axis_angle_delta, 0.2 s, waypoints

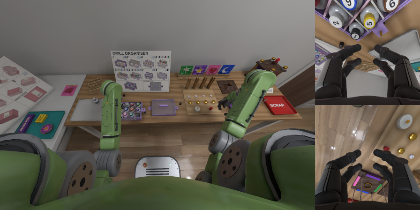R 408 -424 119, 0 0 -100, 88 48 0, 26, tips 18 -21 146, 18 21 147, -18 21 147, -18 -21 147. L 506 292 87, 35 34 -87, -71 71 0, 28, tips 19 22 147, 18 -22 147, -18 -22 147, -18 22 147. Base. Camera 101 -2 685, 53 -1 -85, -2 -100 0

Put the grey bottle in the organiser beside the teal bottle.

right position: 0.0 0.0 0.0; rotation: 0.16 -0.69 0.71 0.1; gripper: 2.6; thumb: 0.0 0.0 0.1; index: 0.0 0.1 0.0; middle: 0.0 0.1 0.0; ring: 0.0 -0.1 0.0
left position: 2.9 5.1 0.1; rotation: 0.63 -0.73 -0.27 0.5; gripper: 2.8; thumb: 0.0 0.0 0.0; index: 0.0 0.0 0.0; middle: 0.0 0.1 0.0
base: 0.0 0.0 0.0
